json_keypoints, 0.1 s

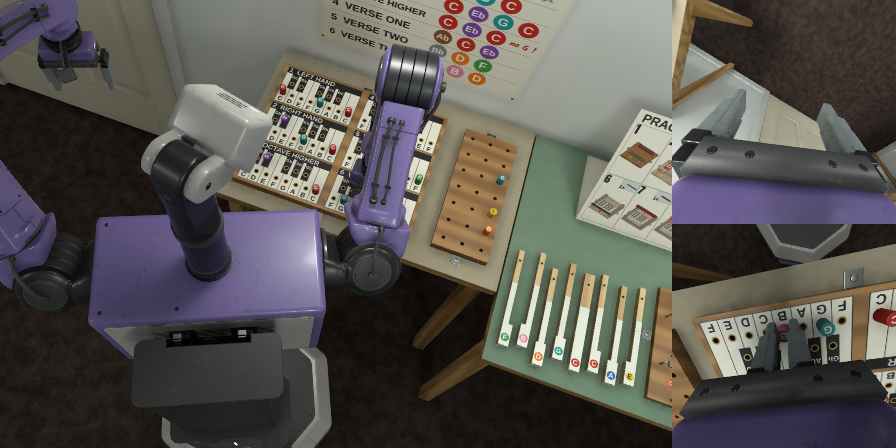R 321 -310 42, -19 8 -98, 40 91 0, 15. L 521 271 254, 0 0 -100, 0 100 0, 94. Base. Camera -269 -92 1290, 40 -11 -91, -8 -99 8
{"right": {"points": [343.7, -319.1, 159.0, 313.8, -325.7, 41.7, 328.2, -293.3, 41.5]}, "left": {"points": [520.4, 270.9, 373.9, 520.6, 327.9, 253.9, 520.6, 213.9, 253.9]}, "base": [0.0, 0.0, 0.000]}

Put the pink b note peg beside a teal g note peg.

{"right": {"points": [343.6, -319.1, 158.8, 310.9, -332.2, 41.4, 331.0, -287.0, 41.2]}, "left": {"points": [520.6, 270.7, 373.8, 520.8, 327.8, 253.9, 520.7, 213.8, 253.8]}, "base": [0.0, 0.1, 0.000]}
